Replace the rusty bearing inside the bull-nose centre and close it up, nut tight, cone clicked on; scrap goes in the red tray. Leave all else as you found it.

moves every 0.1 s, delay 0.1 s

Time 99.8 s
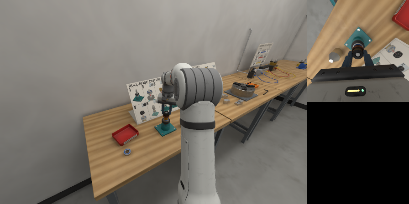C532 R520615406500600500400500491033e525529317

R500499500500443501500
R500499500500443501500
R500499500500442501500
R500499500500442501500
R500499500500443501500
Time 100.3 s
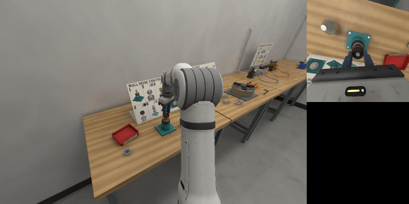C532 R520615406500600500459500409033e525529317

R500499500499443501500
R500499500499443501500
R500499500500443500500
R500499500500443500500
R500499500500448500500
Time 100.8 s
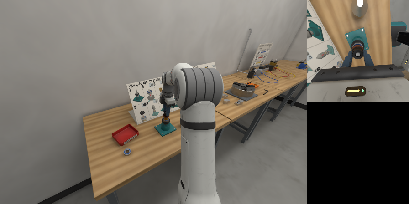C532 R520615406500600500558500419033e525529317

R500499500500457500500
R500499500500471500500
R500499500500486500500
hold
hold
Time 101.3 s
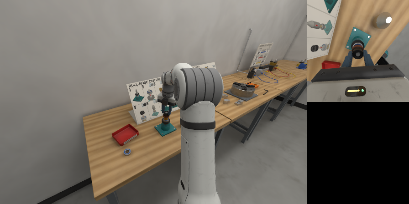C532 R520615406500600500588500453033e525529317

R500500500500500500514
R500500500500500500510
hold
hold
R500500500500503500500
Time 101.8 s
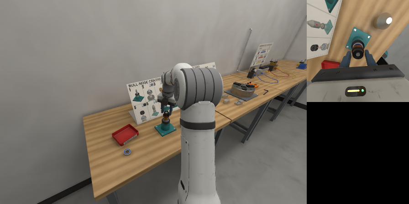C532 R520615406500600500588500453043e525529317

R500499500500517500500
R500499500500533500500
R500500499500546500500
R500500499500554500500
R500500500500558500500
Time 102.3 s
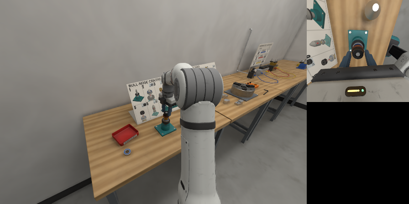C532 R520615406500600500543500409043e525529317

R500500500500558500500
R500500500500558500500
R500499500499558499500
R500499500499558499500
R500500500500558500500
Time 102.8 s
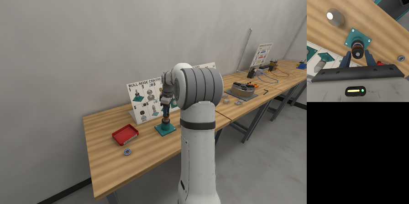C532 R520615406500600500433500426043e525529317

R500500499500558500500
R501500500500558500500
R500500500500558500500
R500500500500559500500
R500499500500559500500
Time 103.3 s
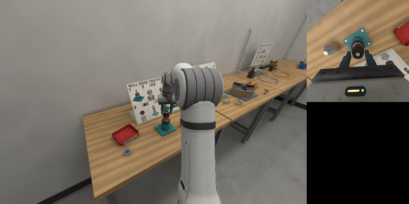C532 R520615406500600500403500524043e525529317

R500500500500558500500
R500500500499558500500
R500500500499558500500
R500500500500558499500
R500500499500558499500
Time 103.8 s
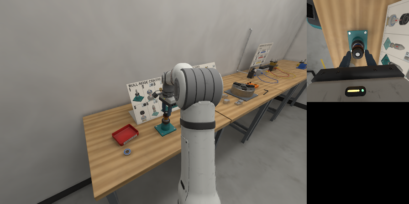C532 R520615406500600500475500597043e525529317

R500499499500558500500
R500500500500558500500
R500500500500558500500
R500500500500556499500
R500499500500543499500
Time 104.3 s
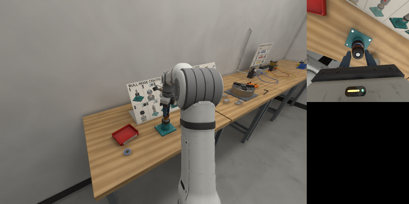C532 R520615406500600500564500577043e525529317

R500500500500527500460
R500500500500513500460
R500500500500504500460
R500500500500501500460
hold
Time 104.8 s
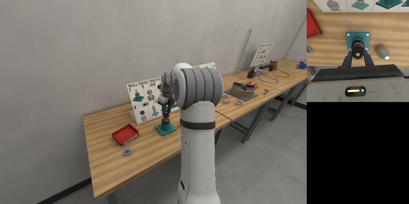C532 R520615406500600500582500558033e525529317

hold
R500500500500497500500
R500500500500483500500
R500499500500467500500
R500499500500454501500
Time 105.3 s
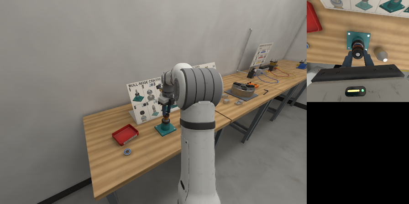C532 R520615406500600500559500581033e525529317

R500499500500447501500
R500499500500444501500
R500499500500443501500
R500499500500443501500
R500499500500443501500
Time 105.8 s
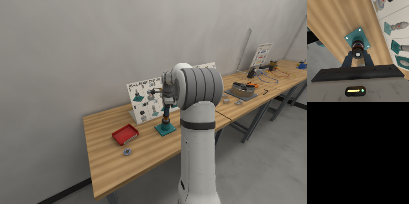C532 R520615406500600500460500592033e525529317

R500499500500443500500
R500499500500443500500
R500499500500443501500
R500498500500443501500
R500498500500443501500
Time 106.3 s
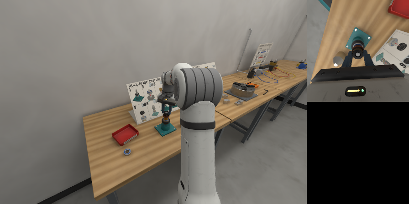C532 R520615406500600499401500511033e525529317

R500498500500443501500
R500498500500443501500
R500498500500443501500
R500498500500443501500
R500498500500443501500
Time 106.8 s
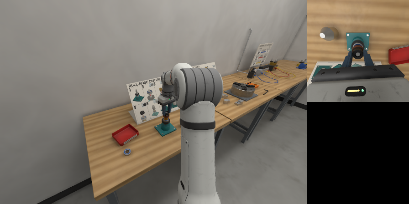C532 R520615406501600500432500426033e525529317

R500498500500443501500
R500498500500443501500
R500498500500442501500
R500497500500442501500
R500497500500443501500
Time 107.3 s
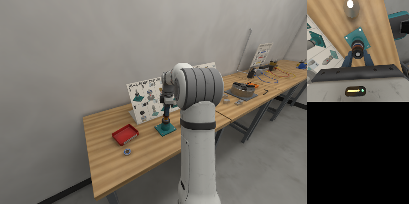C532 R520615406500600500531500405033e525529317

R500497500500445500500
R500497500500452500500
R500500499500463500500
R500501499500479500500
hold
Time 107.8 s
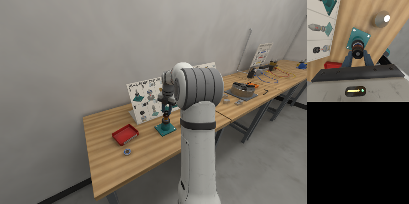C532 R520614406500600500588500452033e525529316

hold
hold
R501486499500507500500
R502475496500516500500
R507480486500532500500
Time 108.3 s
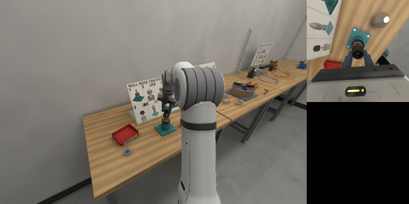C532 R520609405500600500582500443033e525528315

R512495476499546500500
R514509472499553500500
R513518473500555500500
R512524476500555499500
R510527478499554499500
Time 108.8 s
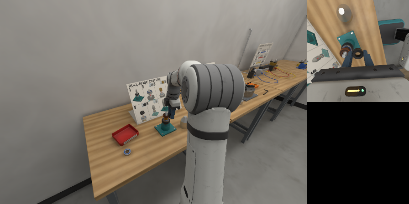C532 R527616391500600500493500400033e528524305

R509530482499554500500
R508531484500554500500
R506532487500554500500
R505534490500554499500
R504535493499554499500
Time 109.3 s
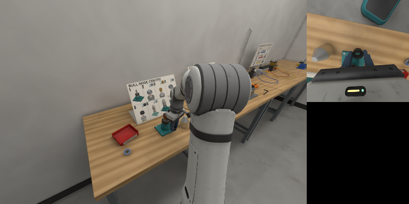C532 R531634384500600500412500452033e529524305

R503535495500551500500
R501532496500539500500
R500527497500526500500
R500519499500513500500
R500510500
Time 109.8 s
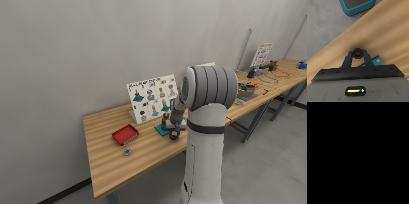C532 R531647383500600500400500502033e529527313

R500503500500501500500
R500501500
hold
hold
R500501500500500500515
R500501500500500500513
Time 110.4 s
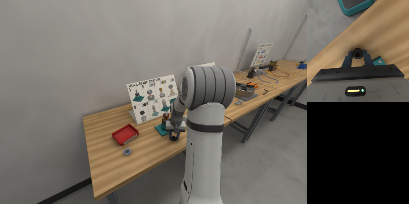C532 R531648383500600500400500503035e529527314

hold
hold
hold
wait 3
R499484503502499500512
R496468508505498500500
